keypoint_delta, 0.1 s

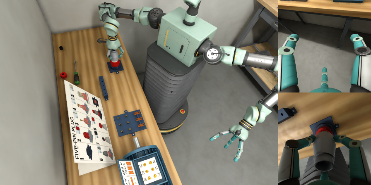R -122 879 875, 0 100 0, 57 0 82, 53, tips 0 -35 147, 29 18 146, -30 17 146. L 518 924 261, -53 65 -55, -83 -24 50, 142, tips 0 82 147, 71 -41 147, -71 -41 147. Base. Camera 992, 5 84 55, 100 -6 0

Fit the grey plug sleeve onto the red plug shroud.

R500507500509500511492500487t500518494i480489491m523486490 L500500500 B500500500
